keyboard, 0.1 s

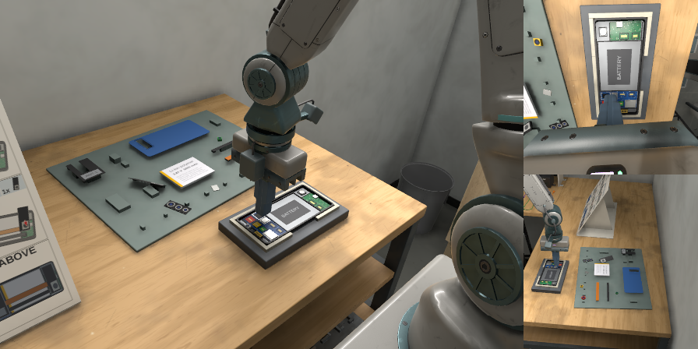R 33 431 543, 0 100 1, 73 1 -69, 0. Camera 479, 4 56 83, 100 -7 0

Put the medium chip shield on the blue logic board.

> a8 r2 w10 i1 q6 z17
